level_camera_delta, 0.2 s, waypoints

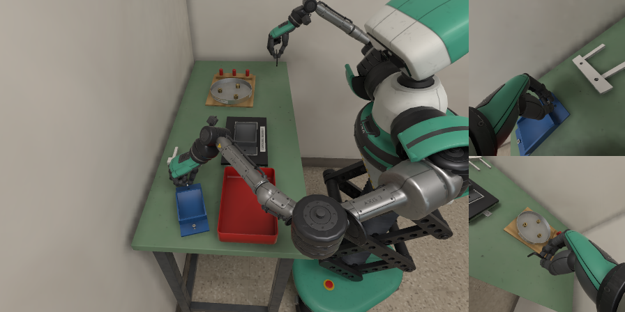R 171 521 1128, -1 100 0, -100 -1 7, 0, tips 15 39 124, 24 53 125, 6 53 125, -10 43 56, -22 41 51. L -159 651 544, 0 100 0, 100 0 -3, 2, tips 15 -37 124, 24 -53 126, 6 -56 125, -10 -41 63, -21 -39 57. Base. Camera 695, -1 71 71, 100 2 0

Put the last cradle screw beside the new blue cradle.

R500500500500500500500t501516494i498492497m499492496r500500500l500500500 L501504500500500501498t500497499i500501499m500502499r500501501l500500500 B500500500
